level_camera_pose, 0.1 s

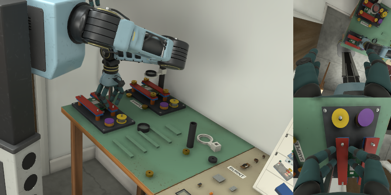R -95 696 1326, 0 100 0, -79 0 -61, 28, tips 19 -22 131, 19 22 131, -19 23 131, -19 -22 131. L -231 321 1450, 0 100 0, 86 0 -50, 112, tips 19 66 131, 19 -66 131, -19 -66 131, -19 66 131. Base. Camera 759, 4 45 89, 100 -8 0
R476674581500600500421500439028t500500500i500500500m500500500r500500500 L442580612500600500586500450112t500500500i500500500m500500500r500500500 B500500500

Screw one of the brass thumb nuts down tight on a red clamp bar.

R477670581500600500423500436032t500498500i500502500m500502500r500498500
